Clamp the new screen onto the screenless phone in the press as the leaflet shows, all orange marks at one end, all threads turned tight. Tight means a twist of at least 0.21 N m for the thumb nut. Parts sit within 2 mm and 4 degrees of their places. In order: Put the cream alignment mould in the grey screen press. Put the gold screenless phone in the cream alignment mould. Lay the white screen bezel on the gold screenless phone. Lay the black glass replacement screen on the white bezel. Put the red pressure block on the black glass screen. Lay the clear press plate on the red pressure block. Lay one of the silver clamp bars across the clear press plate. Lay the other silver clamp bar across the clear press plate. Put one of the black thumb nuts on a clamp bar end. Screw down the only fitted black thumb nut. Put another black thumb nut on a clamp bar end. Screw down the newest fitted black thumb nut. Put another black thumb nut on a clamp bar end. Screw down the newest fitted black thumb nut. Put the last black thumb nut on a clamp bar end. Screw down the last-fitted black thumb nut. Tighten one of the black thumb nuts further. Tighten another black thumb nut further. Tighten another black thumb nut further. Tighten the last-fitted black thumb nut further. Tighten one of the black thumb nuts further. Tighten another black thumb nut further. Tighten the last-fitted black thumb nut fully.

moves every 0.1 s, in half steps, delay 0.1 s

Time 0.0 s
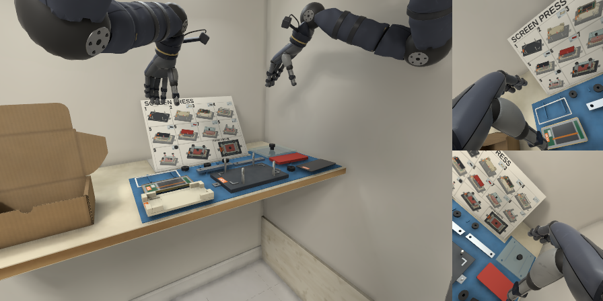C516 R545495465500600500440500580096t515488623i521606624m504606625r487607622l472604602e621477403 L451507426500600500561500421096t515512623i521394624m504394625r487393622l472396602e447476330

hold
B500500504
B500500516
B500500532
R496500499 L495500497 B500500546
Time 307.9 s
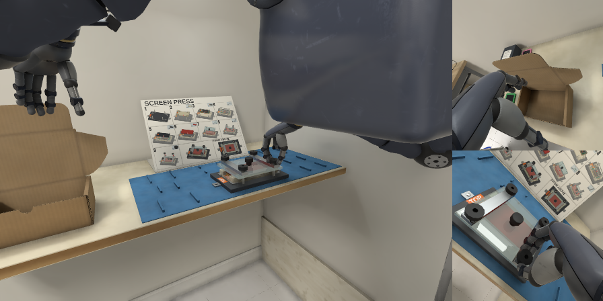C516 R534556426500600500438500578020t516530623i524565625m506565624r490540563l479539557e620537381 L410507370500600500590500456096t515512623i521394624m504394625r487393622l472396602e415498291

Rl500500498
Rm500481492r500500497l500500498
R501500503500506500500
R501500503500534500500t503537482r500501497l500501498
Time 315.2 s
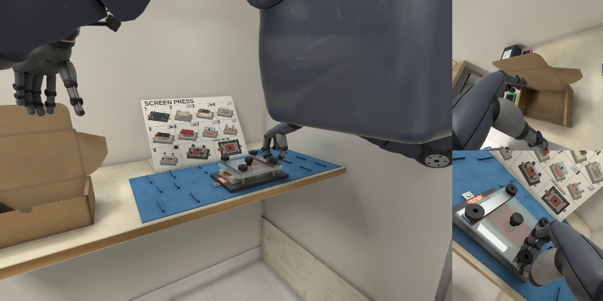C516 R534556426500600500438500578019t516530624i523565625m503563624r490540560l479539554e620536381 L410507370500600500590500456096t515512623i521394624m504394625r487393622l472396602e415498291

R502500501501534498500t503537482i498481493m502483492r500501497l500501498
R500500500500560500500
R500498500500546500500
R502498501500518500500t507535483r500501499l500501499
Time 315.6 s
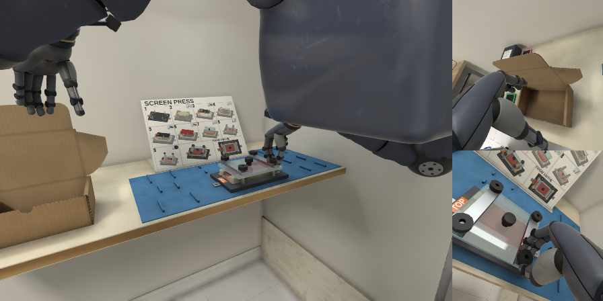C516 R534556426500600500463500593018t510530623i525564625m505564624r490541557l479540552e611541376 L410507370500600500590500457096t515512623i521394624m504394625r487393622l472396602e415498291

Rt510534485i496484494
Rt510533485m500484492r499501499l500501499
Rt508525491i497488496m500488495
Rt502509498i499496499m500496499r500500499
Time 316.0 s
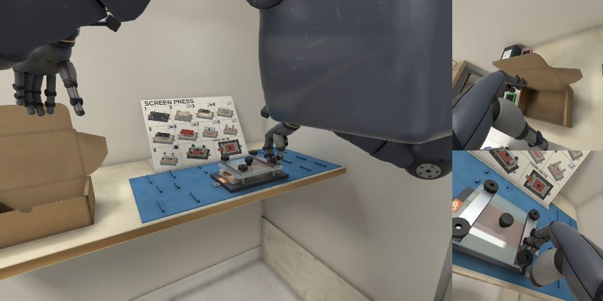C516 R534556426499600500465500594019t511530623i525564625m505564624r490542556l478541551e611541376 L410507370500600500590500457096t515512623i521394624m504394625r487393622l472396602e415498291

Rt500499500i500501500m500501500r501500501l500499501
Rt500498500i500502500m500502500
R502498501t500498500i500503500m500503500
Rt500497500i500504500m500504500
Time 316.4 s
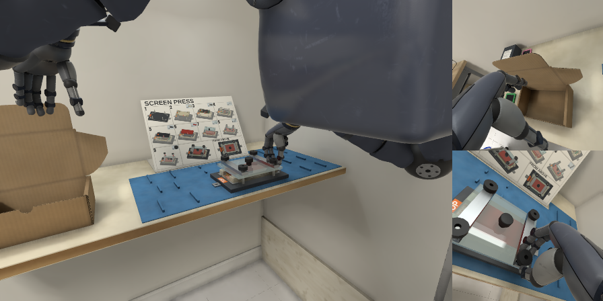C516 R534556426500600500465500594025t510527624i526567625m505566625r491542557l478540552e611541376 L410507370500600500590500456096t515512623i521394624m504394625r487393622l472396602e415498291

Rt502493500i499507500m501505500r500498503l500500503
Rt504494500i498505500r499499504
R500500500500498500500t504497500i498502500l500499502
R500500500500482500500r500500502l501498503
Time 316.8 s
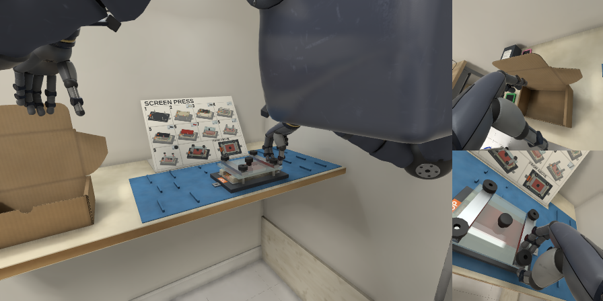C516 R534556426500600500465500594036t514521624i524573625m506571625r490541561l478540555e611541376 L410507370500600500590500456096t515512623i521394624m504394625r487393622l472396602e415498291

R500502500500464500500t501501501r500500502l501498503
R502502501500460500500r500500502
R502500501500464500500r500500502l501500502
R500500500500478500500r500500502
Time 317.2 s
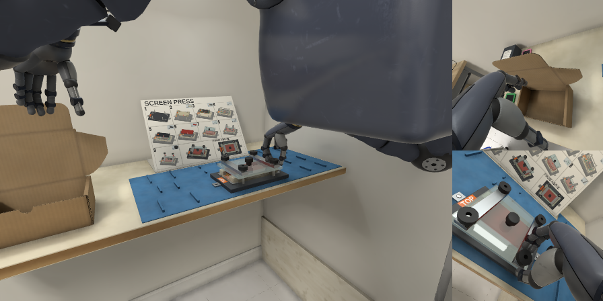C516 R534556426500600500441500580035t514522625i524572625m506571625r490541563l479538558e619537380 L410507370500600500590500456096t515512623i521394624m504394625r487393622l472396602e415498291

Rr500500502
Rl500501501
Rr500499501
Rt500505500i500497501m500497501
Rt500511500i500489501m500489501
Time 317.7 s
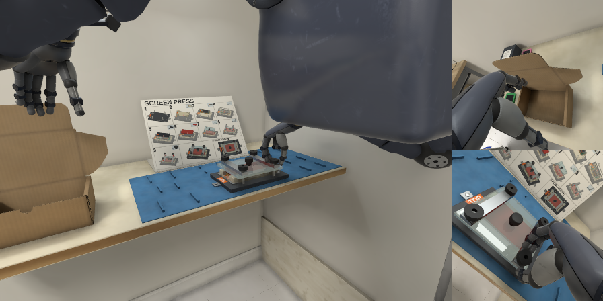C516 R534556426500600500438500579034t515522625i524572625m506571625r490540566l479539559e620537381 L410507370500600500590500456096t515512623i521394624m504394625r487393622l472396602e415498291

R498500499t500506500i500489500m500490500
Rt500500499i500492499
Rt501510497i499495498m500496497
Rt503526491i498490496m500490495r500501498l500500498
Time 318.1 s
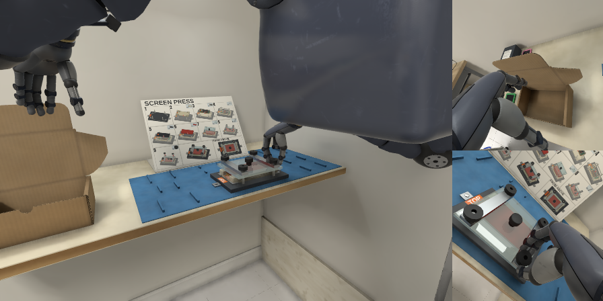C516 R534556426500600500438500579024t514525625i524565626m506564626r490540566l479539559e619537381 L410507370500600500590500456096t515512623i521394624m504394625r487393622l472396602e415498291

Rt505539484i497484494m499484492r500500497
R501500498t506542481i497480493m499481491r500500497l501500497
Ri497480492r500500497
Rr500500497l501501498
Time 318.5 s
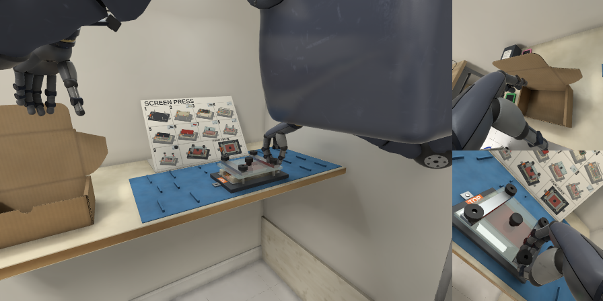C516 R534556426500600500438500579020t514529624i525564625m505564625r490540563l479539557e619537381 L410507370500600500590500456096t515512623i521394624m504394625r487393622l472396602e415498291

Rt505538482i496480493r500500497l500500498
Rt505536484i496482494m500483492r500500497l500500498
Rt505534486i497483494m500484493l500500498
R500500500500504500500t504531487i497484494m500485493r500501497l500501498
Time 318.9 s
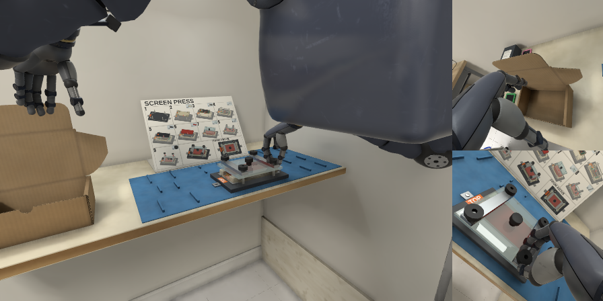C516 R534556426500600500438500579020t515529624i524564625m505564625r491540559l479540554e619537381 L410507370500600500590500456096t515512623i521394624m504394625r487393622l472396602e415498291

R500500500498534499500t504530488i497485495l500501498
R500500500498560499500t503529489m500486494
R500500500500546500500r499501499l500501499
Rt508528490
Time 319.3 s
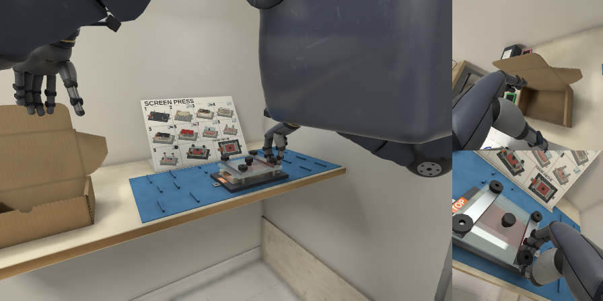C516 R533556426500600500464500593019t509530624i524563625m505565625r490541557l479541552e611541376 L410507370500600500590500457096t515512623i521394624m504394625r487393622l472396602e415498291

Rt511527490i497487496r499502499l500501499
hold
R504500501501506498500m500486494
R502500501501530498500e471508493
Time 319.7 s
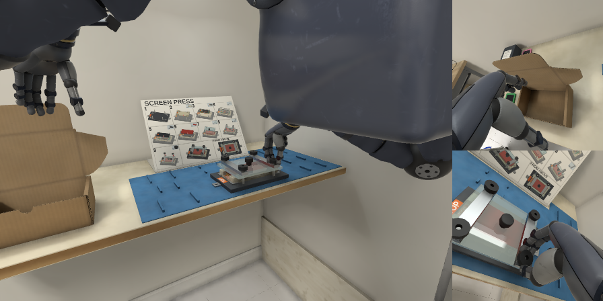C516 R533556426500600500466500594019t509530624i524564625m506564625r490543556l478542551e610542375 L410507370500600500590500457096t515512623i521394624m504394625r487393622l472396602e415498291

R503500499498552499500t512526491
R504500501498540499500
Rt515526491
Rt515526491
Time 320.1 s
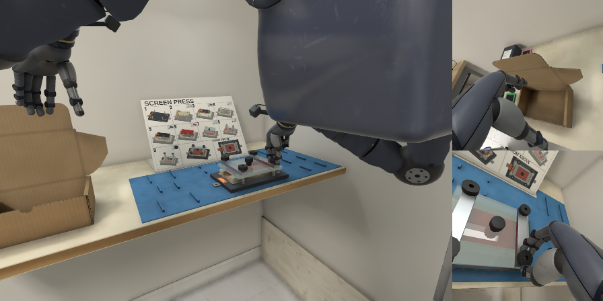C516 R534556426500600500490500600018t509530624i524564626m506563625r490543556l478542551e603544373 L410507370500600500590500456096t515512623i521394624m504394625r487393622l472396602e415498291

Rt515525491m499488495
Rt511519495i498490497m500491497
R501498498t504506499i499497499m500497499
Rt500499500i500501500m500501500
Rt500498500i500502500m500502500
Rt500497500i500503500m500503500
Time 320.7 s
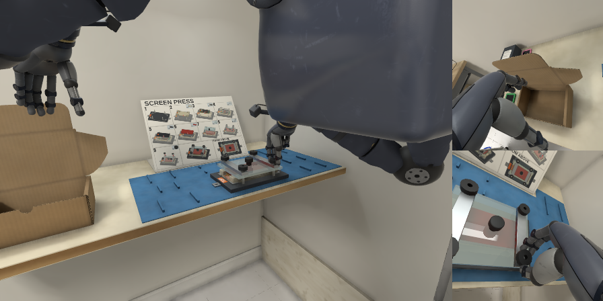C516 R534556426500600500490500600021t509529624i525566626m506564625r490543556l478542551e603544373 L410507370500600500590500456096t515512623i521394624m504394625r487393622l472396602e415498291

Rt500496500i500503500m500504500
Rt502489500i499511499m500511499r500498504l500498504
Rt504490501i499509500m500509500r500499504l500499503
R499494502t504493500i499506500r500498507l501498506
